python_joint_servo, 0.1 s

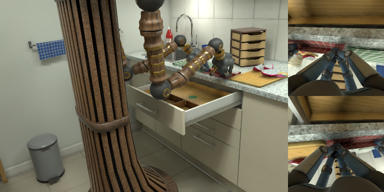R joints -69 8 67 116 6 -80 -49, 704 -134 942, 63 21 -75, 45 69 57, 0, tips 0 -8 181, 11 -2 184, -2 10 184, -11 1 184. L joints 8 6 -26 114 2 -78 -30, 703 53 942, 63 -20 -75, -45 69 -56, 0, tips 0 9 181, 10 1 184, -2 -10 184, -13 -3 182. Torso joints 455. Base. Camera -528 -1170 1413, 47 81 -35, 84 -53 -8
right.servo_j([-1.200, 0.131, 1.172, 2.029, 0.102, -1.388, -0.854])
right.gripper.move(0.000)
right.move_thumb(0.000, -0.008, 0.181)
right.move_index(0.011, -0.002, 0.184)
right.move_middle(-0.002, 0.010, 0.184)
right.move_ring(-0.011, 0.001, 0.184)
left.servo_j([0.138, 0.098, -0.455, 1.991, 0.027, -1.356, -0.522])
left.gripper.move(0.000)
left.move_thumb(0.000, 0.009, 0.181)
left.move_index(0.010, 0.001, 0.184)
left.move_middle(-0.002, -0.010, 0.184)
left.move_ring(-0.013, -0.003, 0.182)
torso.move(0.455)
base.move(0.000, 0.000, 0.000)

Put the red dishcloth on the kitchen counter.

right.servo_j([-1.207, 0.121, 1.169, 2.035, 0.098, -1.389, -0.845])
right.move_thumb(0.000, 0.027, 0.155)
right.move_index(-0.045, -0.001, 0.140)
right.move_middle(0.000, -0.046, 0.140)
right.move_ring(0.045, 0.000, 0.141)
left.servo_j([0.143, 0.090, -0.451, 1.997, 0.042, -1.352, -0.536])
left.move_thumb(0.000, -0.027, 0.154)
left.move_index(-0.045, 0.000, 0.140)
left.move_middle(0.000, 0.046, 0.140)
left.move_ring(0.037, 0.000, 0.140)
